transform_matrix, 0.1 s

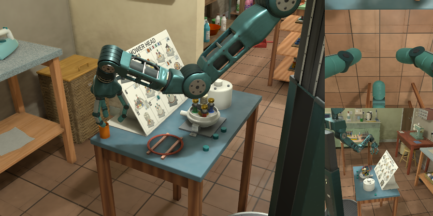R 591 -56 169, 0 0 -100, -34 94 0, 52, tips 0 -34 153, 29 17 152, -30 17 153. Base. Camera 573 986 766, -13 -87 -48, -99 17 -2
matrix: -0.942 -0.335 -0.004 0.591 -0.335 0.942 0.004 -0.056 0.003 0.005 -1.000 0.169; gripper: 0.052; thumb: 0.000 -0.034 0.153; index: 0.029 0.017 0.152; middle: -0.030 0.017 0.153
base: 0.000 0.000 0.000

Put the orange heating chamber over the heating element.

matrix: -0.923 -0.384 0.001 0.597 -0.384 0.923 -0.003 -0.074 0.000 -0.003 -1.000 0.159; index: 0.030 0.017 0.153
